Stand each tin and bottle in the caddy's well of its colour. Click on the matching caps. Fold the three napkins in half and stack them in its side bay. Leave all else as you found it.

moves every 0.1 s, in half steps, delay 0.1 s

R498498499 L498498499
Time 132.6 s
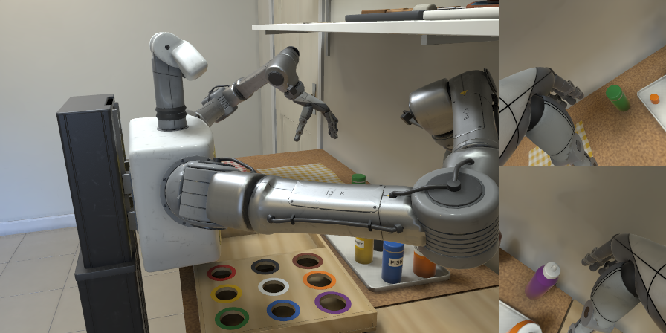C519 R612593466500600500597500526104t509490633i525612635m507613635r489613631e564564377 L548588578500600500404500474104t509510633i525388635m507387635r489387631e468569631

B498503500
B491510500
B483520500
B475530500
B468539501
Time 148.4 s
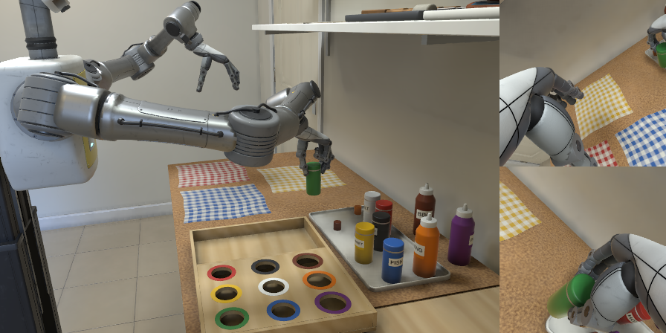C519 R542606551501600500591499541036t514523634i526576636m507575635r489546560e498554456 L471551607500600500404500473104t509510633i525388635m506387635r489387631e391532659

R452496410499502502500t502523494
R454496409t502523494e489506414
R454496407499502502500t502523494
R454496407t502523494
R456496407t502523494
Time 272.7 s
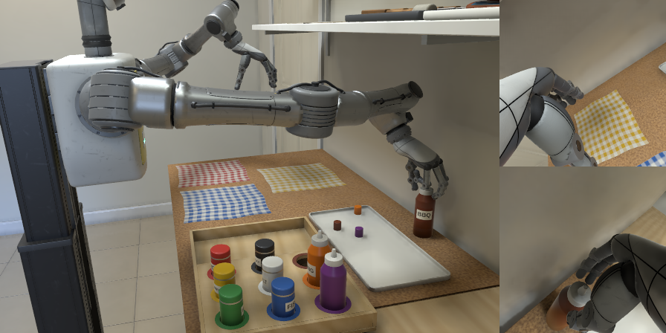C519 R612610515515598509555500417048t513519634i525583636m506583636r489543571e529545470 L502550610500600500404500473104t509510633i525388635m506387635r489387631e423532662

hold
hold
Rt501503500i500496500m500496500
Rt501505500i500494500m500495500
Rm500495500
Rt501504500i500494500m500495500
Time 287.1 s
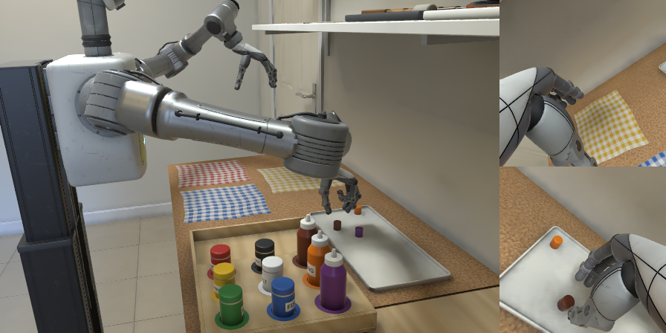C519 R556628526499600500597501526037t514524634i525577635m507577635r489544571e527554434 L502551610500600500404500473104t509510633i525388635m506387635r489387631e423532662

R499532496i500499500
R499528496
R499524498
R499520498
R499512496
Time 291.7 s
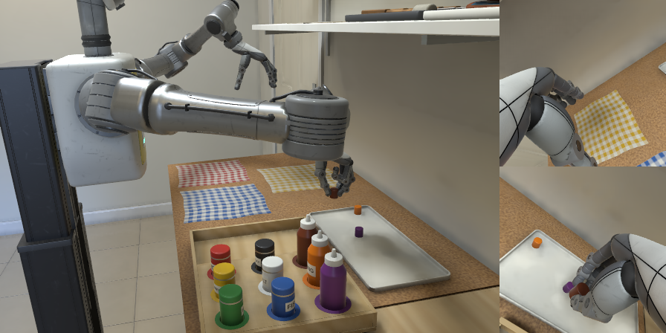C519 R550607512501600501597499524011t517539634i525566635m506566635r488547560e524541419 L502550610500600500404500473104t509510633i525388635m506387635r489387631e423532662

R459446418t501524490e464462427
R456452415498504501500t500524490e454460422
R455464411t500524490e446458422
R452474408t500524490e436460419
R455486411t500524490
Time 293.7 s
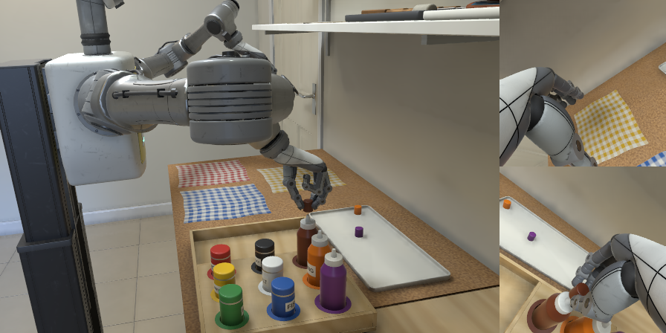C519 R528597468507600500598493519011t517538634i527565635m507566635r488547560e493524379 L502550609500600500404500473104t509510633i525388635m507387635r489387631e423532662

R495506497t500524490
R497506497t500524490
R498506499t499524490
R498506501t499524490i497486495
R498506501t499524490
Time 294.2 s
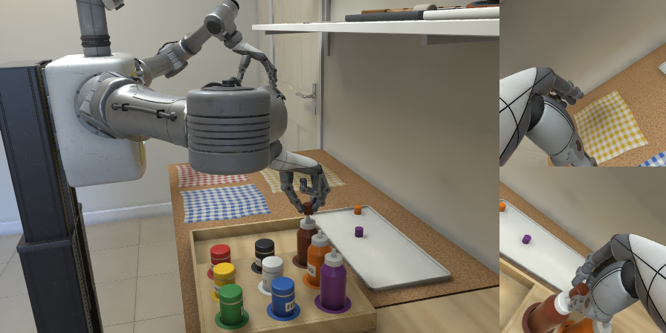C519 R528598468515599499597485519011t517538634i527565635m507566635r488547560e493532378 L502550609500600500404500473104t509510633i525388635m507387635r489387631e423532662

R498506499t499524490
R498506499t499524490
R498506499t499524490
R498506501499500498500t499524490
R498504501t499524490
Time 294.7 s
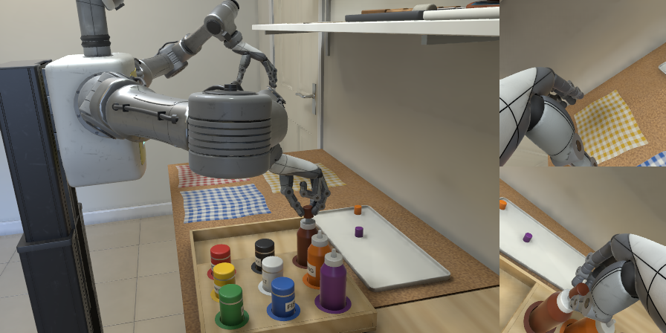C519 R528601468515599499597485519011t517538634i527565635m507566635r488547560e493534378 L502550609500600500404500473104t509510633i525388635m506387635r489387631e423532662

R498504501t499524490
R498504499t499524490
R498504499t499524490
R498502499t499524490
R498502499t499524490
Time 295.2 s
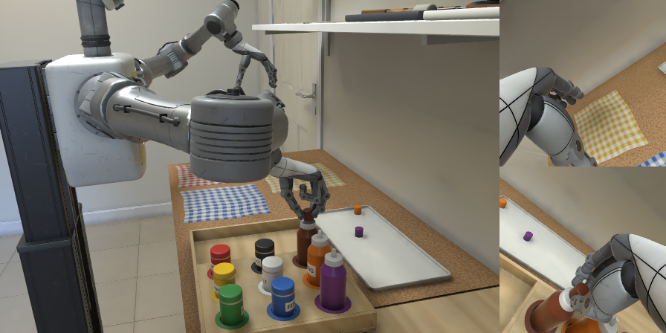C519 R528602468516599499597485519011t517538634i527565635m507566635r488547560e493535378 L502550609500600500404500473104t509510633i525388635m507387635r489387631e423532662

R498504501t499524490
R498504501t499524490
R499504498t499524490i496486494
R499506498t499523490
R498506499t499524490
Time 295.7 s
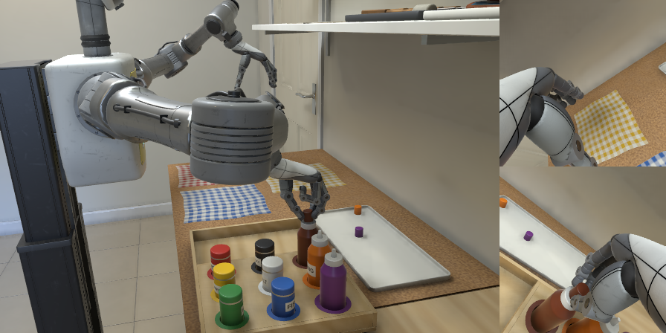C519 R528603468516599499597484519011t517538634i526565635m507566635r488547560e494535378 L502550609500600500404500473104t509510633i525388635m507387635r489387631e423532662

R498498499t499524491
Rt499524491
Rt499524491
Rt499524490
Rt499524490i498486495
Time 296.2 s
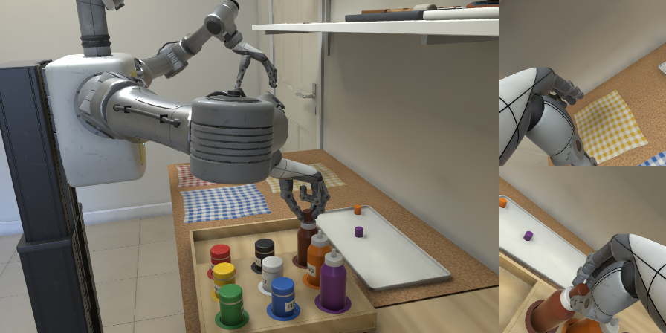C519 R528602468516599499597484519011t517538634i525565635m506565635r488547560e494535378 L502550610500600500404500473104t509510633i525388635m506387635r489387631e423532662

Rt499524490
Rt499526490i497485495m500487494
R498502499t499527489i497484494m500486493
R498504499t499527489
R498504501t499527488
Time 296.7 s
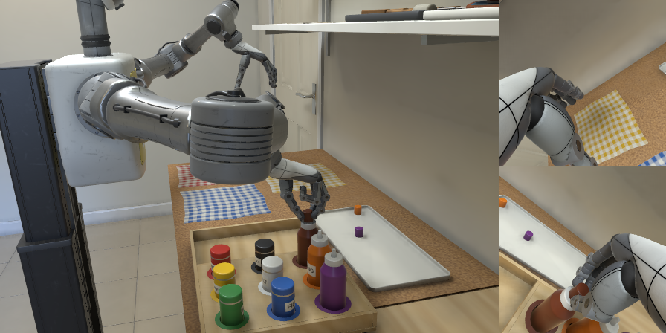C519 R528603468516599499597484519011t517538634i526565635m507566635r488547560e494535378 L502550610500600500404500473104t509510633i525388635m507387635r489387631e423532662

R498506501t499527488
Rt499527488
R498508499t499527489
Rt499527489
R498508499t499527489
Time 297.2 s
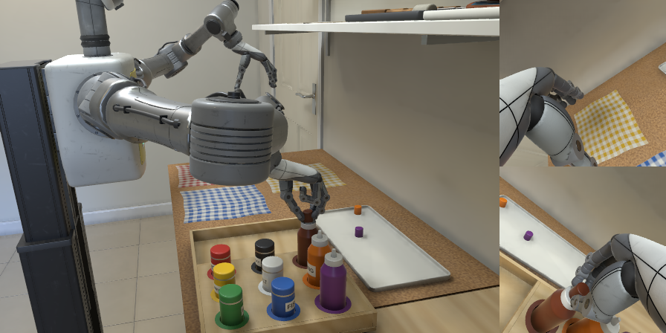C519 R528603468516599499597484519011t517539633i527565635m507566635r488547560e494535378 L502550610500600500404500473104t509510633i525388635m506387635r489387631e423532662

R500510500t499527489
Rt499527489
R498512499t499527489
R498514499t499527489i496484493
Rt499526489
R498516501t503529487i496486495
Rt503529487
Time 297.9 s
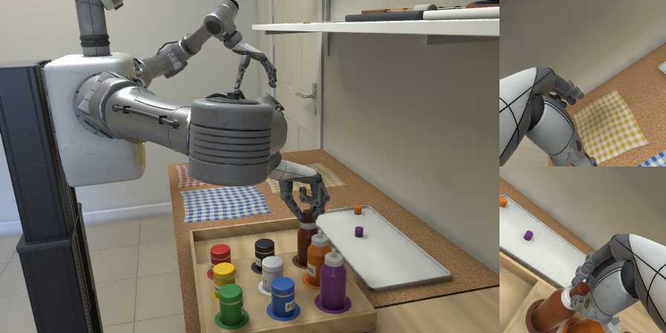C519 R528603468517599499597484519011t517539633i527565634m508566634r488547560e494536378 L502550610500600500404500473104t509510633i525388635m506387635r489387631e423532662

R499500498500500500500t503529487
Rt503528488m498485494
Rt503528488
Rt503528487
Rt503528487
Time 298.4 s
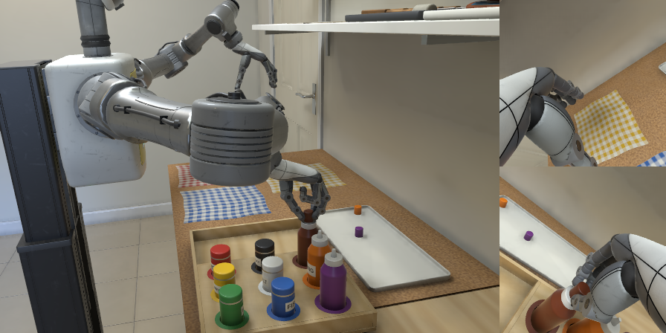C519 R528603468516599499597484519011t517539633i526566635m506566635r488547560e494536378 L502551610500600500404500473104t509510633i525388635m507387635r489387631e423532662

Rt503528487
R499502498t503528488
R499500498501500502500t502527488
R499496498t502527488i497484494
R499494498t502528488
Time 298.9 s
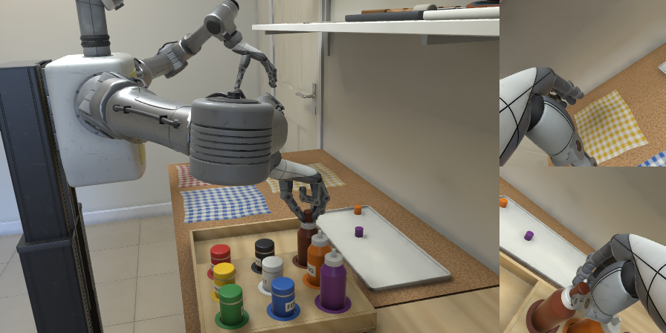C519 R528603468516599499597485520010t517540633i526567635m505566635r488547560e493535378 L502550610500600500404500473104t509510633i525388635m506387635r489387631e423532662

R499492498t502528488
R498490499t502528488
R498492501499500498500t502527488m501485493
R498494501t502527488
Rt502528488
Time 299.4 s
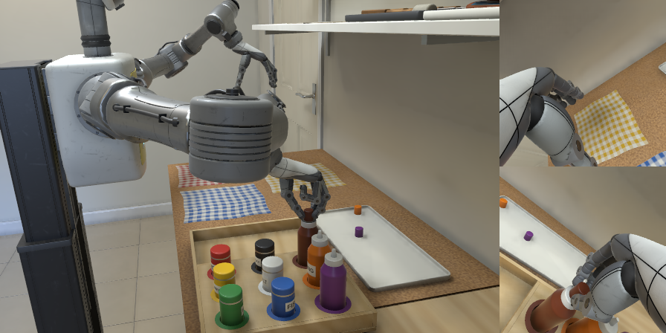C519 R528602468516599499597485519010t517540633i526567635m506566635r488547560e493534378 L502550609500600500404500473104t509510633i525388635m507387635r489387631e423532662

Rt502528488
Rt502528488
Rt502528487
R498500499t502528487
R498504499t502528487
R498506501t501528488m499485492
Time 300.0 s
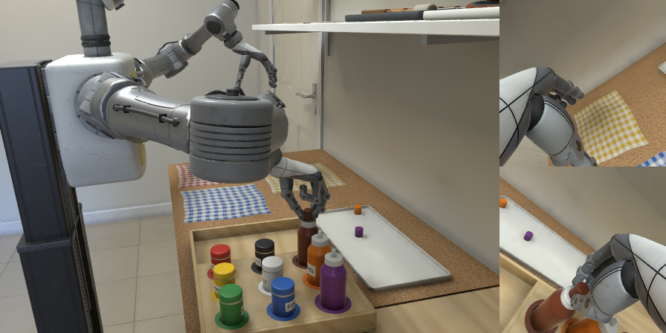C519 R528602468516599499597485520011t517540633i526566635m507566635r488547560e493534378 L502550609500600500404500473104t509510633i525388635m507387635r489387631e423532662

R498504501t501528488
Rt501528488
R498502499t501528487
Rt501528487
Rt501528488
Rt501522491i497487495m499488494
Rt500509497i499495498m500495498
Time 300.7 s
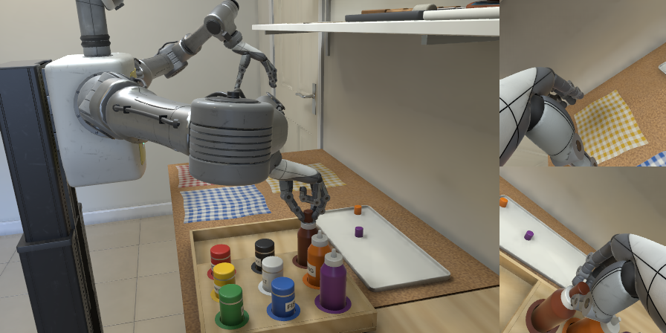C519 R528603468516599499597485520011t517540633i526566635m507566635r488547560e493535378 L502550609500600500404500473104t509510633i525388635m506387635r489387631e423532662

Rt500499500i500501500m501500500
Rm501501500
hold
Rt500499500i500501500m500501500
Rt500498500i500503500m500502500
Rt499492500i499507500m500507500r500499503
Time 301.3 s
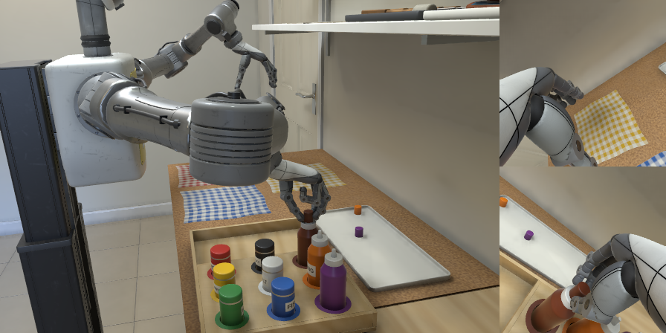C519 R528603468516599499597485519016t516537633i527569635m507569636r488547560e493535378 L502550609500600500404500473104t509510633i525388635m507387635r489387631e423532662

Rt498488500i499510500m500511499r501497506
Ri499506500m500508500r501497507
Rt499495501i500502500m500502500r501498507
Ri500499500r500499505
Rm500498500
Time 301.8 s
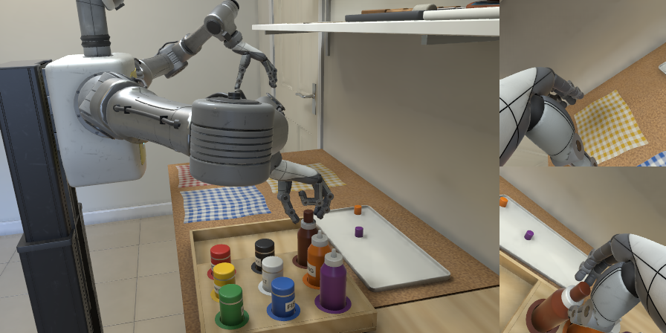C519 R528603468516599499597485520036t514525634i526577635m507578635r490543569e493536378 L502550609500600500404500473104t509510633i525388635m506387635r489387631e423532662

Rr500500502
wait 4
R498498501
hold
hold
R498490501499500504500
R498478501500500508500
R502462499502500514500
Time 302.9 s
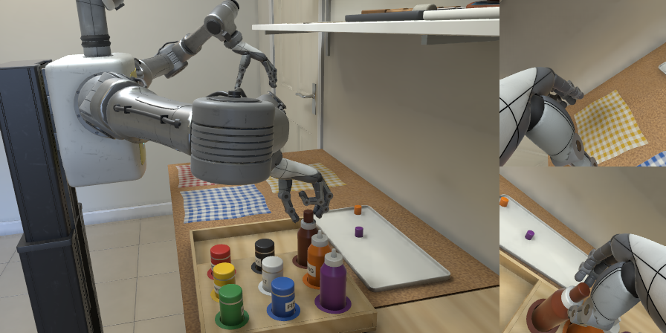C519 R528602468514599499597487520035t514525634i526577635m507577635r490543571e494535379 L502550609500600500404500473104t509510633i525388635m507387635r489387631e423532662

R504452501501500518500
R507452510501500518500
R514462519502500514500
R521476536501498510500
R529488550501496504500
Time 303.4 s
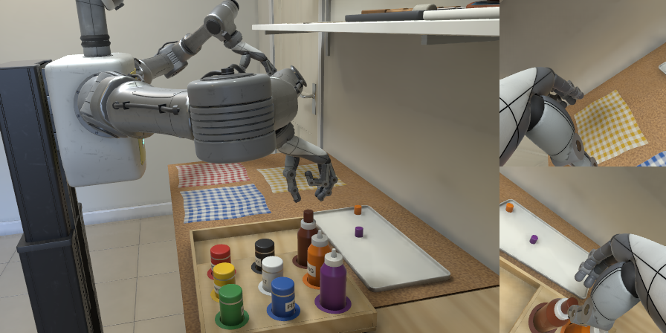C519 R530592471500600500598500519035t514525634i526577635m507577635r490543571e494528379 L502550609500600500404500473104t509510633i525388635m506387635r489387631e423532662

R536498565500496500500
R543502575
R548500584499496498500
R548500586
R546502584502496499500
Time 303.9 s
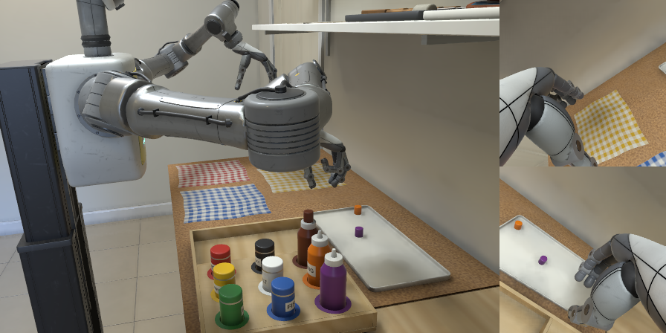C519 R541592490499600499597501523035t514525634i526577635m507577635r490543571e510536395 L502550610500600500404500473104t509510633i525388635m507387635r489387631e423532662

R548502584
R548506584501496498500
R548514584
R547522582501496498500
R546530578
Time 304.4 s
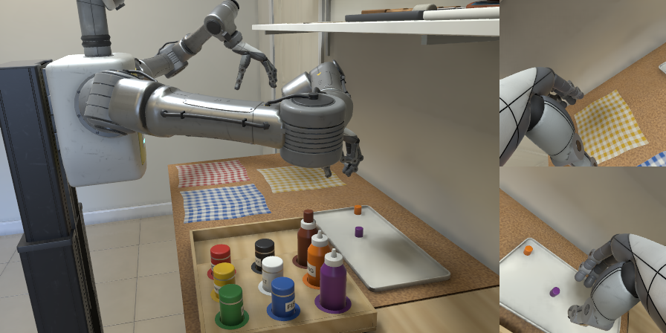C519 R554594513498600499597502526035t514525634i526577635m507577635r490543571e523542417 L502550610500600500404500473104t509510633i525388635m506387635r489387631e423532662

R543538575
R542544573
R541552569
R539558568
R538560566
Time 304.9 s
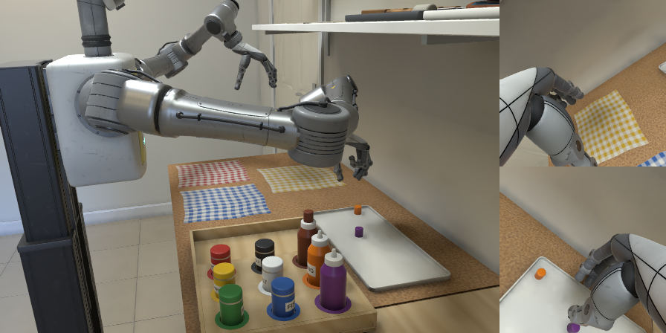C519 R566606533498600499596502527035t514525634i526577635m507577635r490543571e528550438 L502550610500600500404500473104t509510633i525388635m507387635r489387631e423532662

R537560562
R535562554
R528564546
R519566530
R511564516
